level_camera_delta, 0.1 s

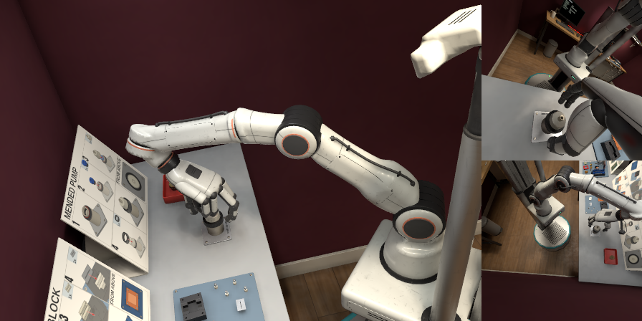R -220 988 1014, 0 100 0, 95 0 -30, 87, tips 20 12 176, 34 121 178, 9 121 178, -14 58 87, -31 57 79. Base. Camera 1069, -9 62 78, 99 14 0

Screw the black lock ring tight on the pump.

R501479500500482500522t501488500i500511500m500510500r500499506l500500502 B500500500
